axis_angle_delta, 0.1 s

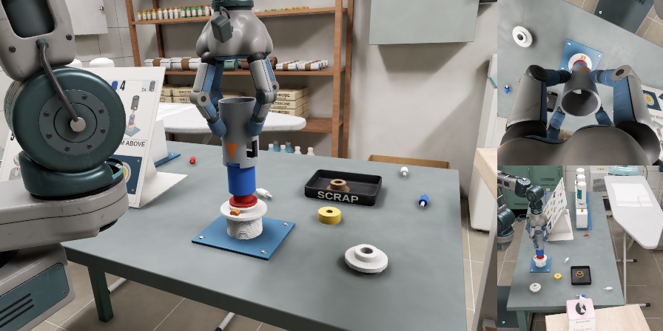R 392 -224 197, 0 0 -100, 38 92 0, 52, tips 0 -35 157, 36 0 157, 0 36 158, -36 0 158. Base. Camera -99 -521 328, 82 47 -33, 48 -87 -5

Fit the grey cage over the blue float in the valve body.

position: 0.0 0.0 -4.8; rotation: -0.48 -0.86 0.13 0.2; gripper: 3.8; thumb: 0.0 1.4 -0.5; index: -2.3 0.0 -0.9; middle: 0.0 -2.3 -1.0; ring: 2.3 0.0 -0.9
base: 0.0 0.0 0.0
